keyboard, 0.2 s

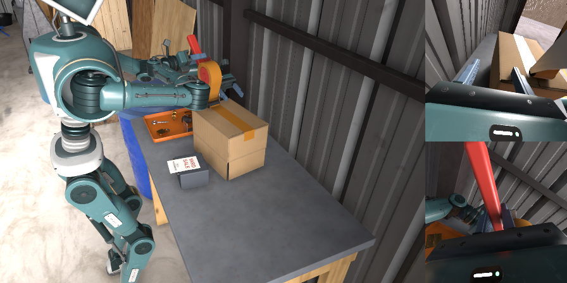R -48 450 1275, 85 0 53, 39 -68 -62, 22. L 85 613 1251, 47 29 -83, -87 0 -49, 70. Base. Camera 1609, 0 56 83, 100 1 0

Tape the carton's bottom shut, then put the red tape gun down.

R> a16 f4 w23 k3 l2 x22
